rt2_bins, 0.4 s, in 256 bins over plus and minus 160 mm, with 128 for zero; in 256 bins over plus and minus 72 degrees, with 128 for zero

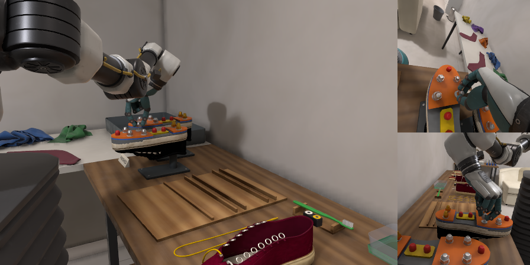R 634 -258 184, 1 0 -100, 17 98 0, 11, tips 16 33 125, 25 58 126, 6 58 125, -10 43 56, -22 42 51. Base. Camera -496 -360 418, 97 -9 -24, -10 -100 -1

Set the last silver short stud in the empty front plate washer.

0 128 128 122 128 128 128 255 128 128 128 128 128 128 128 128 128 128 128 128 128 128 128 128 128 128
